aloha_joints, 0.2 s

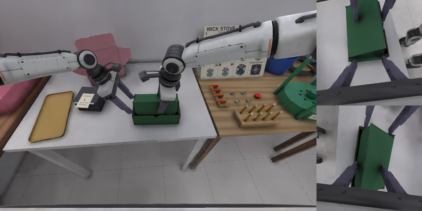R joints 102 13 -119 88 94 -53 -19, 521 -9 116, 21 15 -97, 97 4 22, 75. L joints 87 37 -106 78 115 -56 -57, 539 131 88, 1 -43 -90, -100 -4 1, 80. Torso joints 388. Base. Head 0 52. Camera 143 0 570, 62 0 -78, 0 -100 0
[1.520, 0.650, -1.856, 1.356, 1.999, -0.980, -1.000, 0.63, 1.788, 0.230, -2.081, 1.538, 1.642, -0.918, -0.334, 0.58, 0.388, 0.000, 0.000, 0.000, -0.002, 0.900]

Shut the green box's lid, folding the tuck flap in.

[1.514, 0.642, -1.867, 1.356, 1.985, -0.967, -0.989, 0.63, 1.771, 0.226, -2.079, 1.519, 1.657, -0.921, -0.354, 0.58, 0.387, 0.000, 0.000, 0.000, -0.002, 0.900]
